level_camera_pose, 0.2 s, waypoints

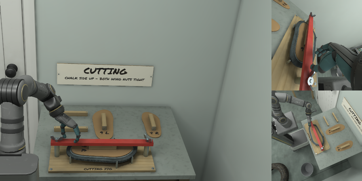R -192 980 1350, 0 100 0, 91 0 -40, 40, tips 8 19 103, 18 72 105, 4 72 105. Base. Camera 1095, 4 48 88, 100 -9 0
R452745587500600500591500460040t500500500i500500500m500500500 B500500500

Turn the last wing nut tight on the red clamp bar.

R450731582500600500592499461062t499482501i500511500m500511500
